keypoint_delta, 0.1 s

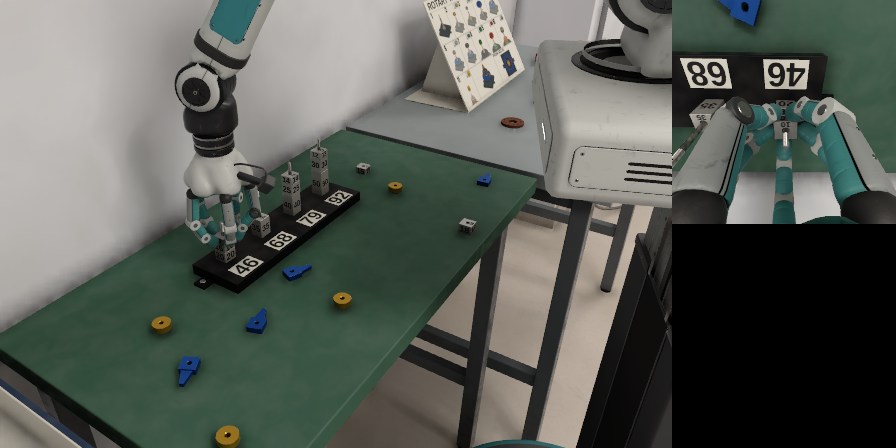R -188 529 830, 0 100 0, -100 0 -4, 27, tips 0 -17 147, 16 -6 146, 13 19 147, -15 20 147, -18 -5 146. Base. Camera 599, -1 53 85, 100 2 0

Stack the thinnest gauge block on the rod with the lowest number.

R500480500518499501482499500t500488500i512497500m506508499r493509499l489496500 B500500500
